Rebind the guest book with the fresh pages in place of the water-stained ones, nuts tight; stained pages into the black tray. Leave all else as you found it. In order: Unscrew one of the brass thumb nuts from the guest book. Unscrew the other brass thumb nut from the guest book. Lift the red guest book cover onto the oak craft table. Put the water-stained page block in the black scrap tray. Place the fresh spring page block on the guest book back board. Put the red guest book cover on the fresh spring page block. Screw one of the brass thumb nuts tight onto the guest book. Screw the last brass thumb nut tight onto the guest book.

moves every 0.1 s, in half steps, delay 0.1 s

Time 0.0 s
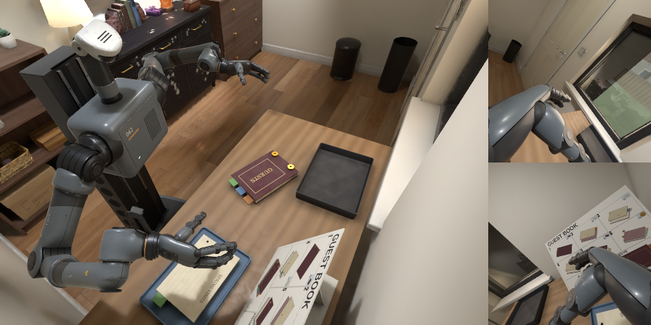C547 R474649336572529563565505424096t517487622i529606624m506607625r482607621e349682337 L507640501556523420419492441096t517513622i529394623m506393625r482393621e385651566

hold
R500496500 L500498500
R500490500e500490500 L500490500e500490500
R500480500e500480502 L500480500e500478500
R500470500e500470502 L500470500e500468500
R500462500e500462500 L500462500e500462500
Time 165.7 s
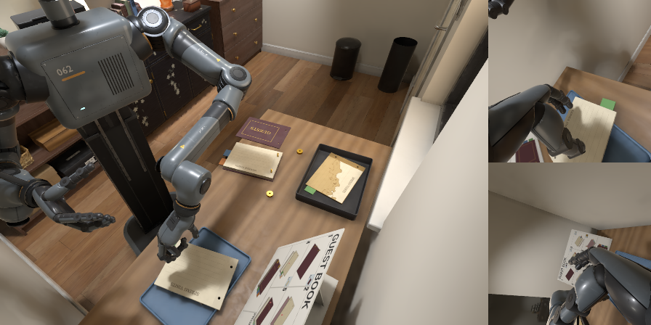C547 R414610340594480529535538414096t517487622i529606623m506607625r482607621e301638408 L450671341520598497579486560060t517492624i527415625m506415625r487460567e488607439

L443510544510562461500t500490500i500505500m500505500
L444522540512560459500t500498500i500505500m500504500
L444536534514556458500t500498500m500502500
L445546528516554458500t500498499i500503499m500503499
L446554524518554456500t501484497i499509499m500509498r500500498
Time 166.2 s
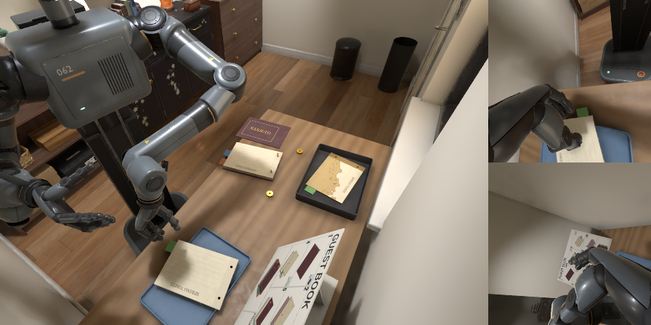C547 R414610340594480529535538414096t517487622i529606623m506607625r482607621e301638408 L436673352549586487587451509040t517482624i526426625m506426625r487460567e483602428

L450554521518550458500t500498500i500501500m500501500r500500499
L470534512510532475500t501489498i500505499m500505499r500500498
L489510505503512492500t499507501i500495500m500495501r500500501
hold
Lm500496501
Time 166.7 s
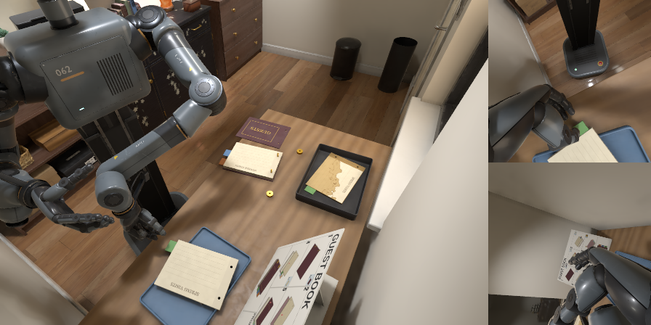C547 R413610340594479529535538414096t517487622i529606623m506607625r482607621e301638408 L427683355565572476567430475024t518472622i526431624m506431623r487460565e471602415

hold
hold
L496500499
hold
hold
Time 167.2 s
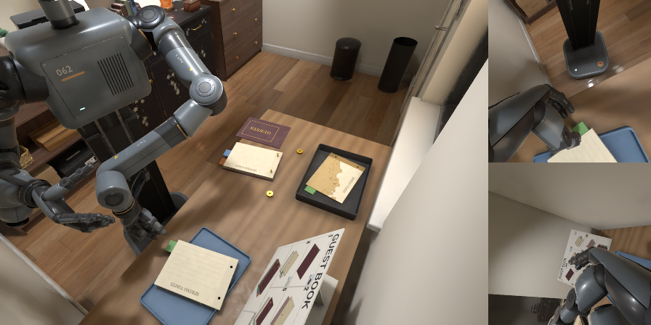C547 R414610340594480529535538414096t517487622i529606623m506607625r482607621e301638408 L427683355565572476568431475036t516480623i526427624m506427624r487460567e471602415

hold
hold
L513518492503500508500
L527536482506500515500
L533540479506500517500
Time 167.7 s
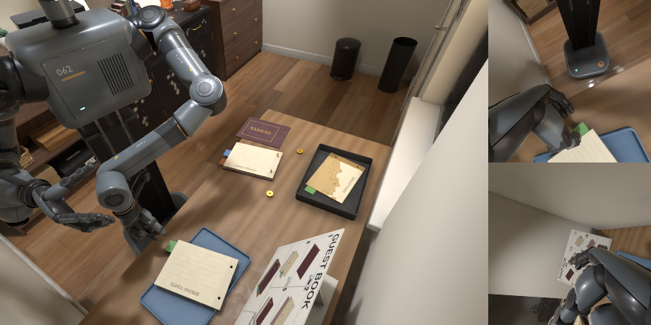C547 R414610340594480529535538414096t517487622i529606623m506607625r482607621e301638408 L428684355563574477569432474036t516480623i526427624m506427624r487460567e471603416

L531534480504500515500
L526522488503500510500
L520510491
L517504492
L515502494
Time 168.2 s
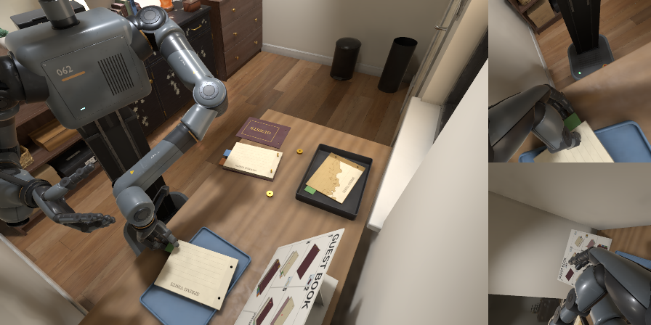C547 R414610340594480529535538414096t517487622i529606623m506607625r482607621e301638408 L435692351555581480576441472036t516480623i526427624m506427624r487460567e471606418

L515500494
L515498494498500498500
L510492497494500487500
L502484502492500475500e496482487
L496480501488500470500e491478480
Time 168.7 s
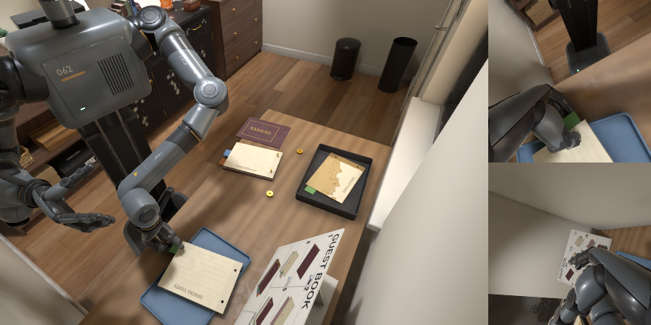C547 R414610340594480529535538414096t517487622i529606623m506607625r482607621e301638408 L439692349558579478574438473036t516480623i526426624m506427625r487460567e472605418

L496482501488500468500e486486482
L498486502488500468500e482492483
L498488502488500470500
L498488502488500470500
L497490504490500470500
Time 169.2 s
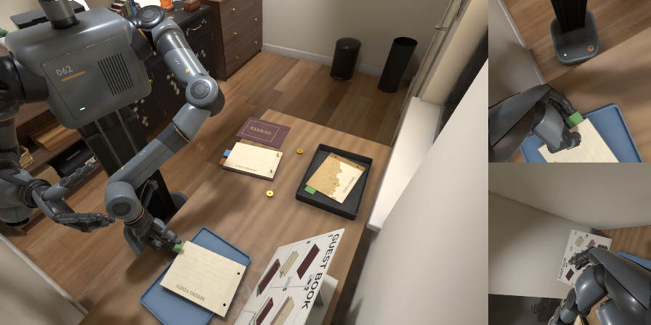C547 R414610340594480529535538414096t517487622i529606623m506607625r482607621e301638408 L439686349579554470551416482037t516480623i526426624m506426625r487460567e467602412

L498492502490500468500m500501500
L498494502488500468500
L496496501488500470500
L495498503490500472500
L498500502492500483500
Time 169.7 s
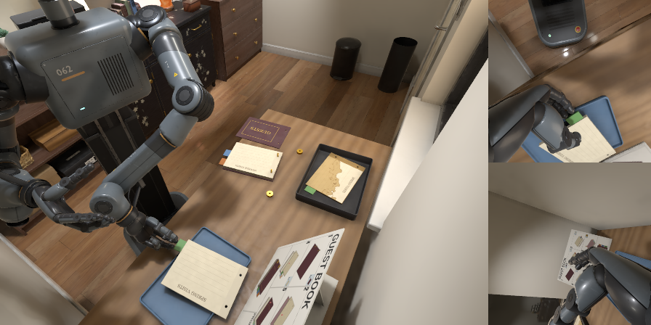C547 R414610340594480529535538414096t517487622i529606623m506607625r482607621e301638408 L438683349590526466525404491037t516480623i526426624m506426625r487460567e458603408

L498500502497500493500
hold
Lt500498500i500501500
Lt500496501i500504501
hold
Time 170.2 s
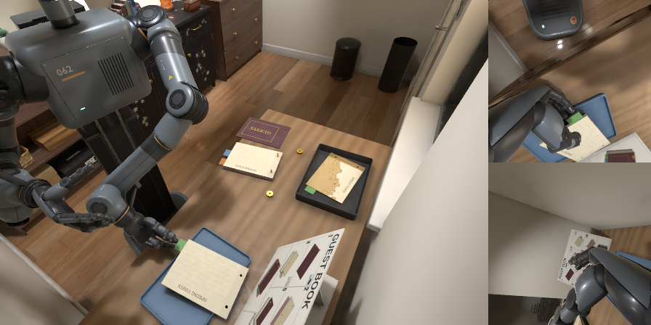C547 R414610340594480529535538414096t517487622i529606623m506607625r482607621e301638408 L438683350592521466519402493036t516479623i526427624m506426625r487460567e456604407

Lt500496500i500504500
Lt500494500i499506500
Li499506500
Lt500496500
Lt500495500i499506500
